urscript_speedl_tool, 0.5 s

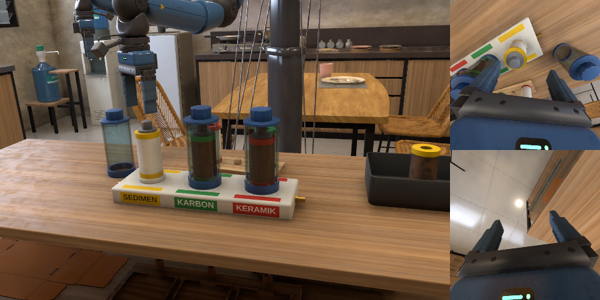R -502 115 1490, 0 100 0, 39 0 -92, 94. L -205 188 907, 0 100 0, -59 0 81, 94. Base. Camera 409, -1 32 95, 100 4 0

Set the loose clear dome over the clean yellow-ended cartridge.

speedl(in_tool([0.000, 0.000, 0.000, 0.00, 0.00, 0.00]), a=5) # right
rq_move(0) # right
speedl(in_tool([0.010, 0.208, 0.012, 0.01, 0.00, 0.35]), a=5) # left
rq_move(0) # left
set_base([0.000, 0.000, 0.000])
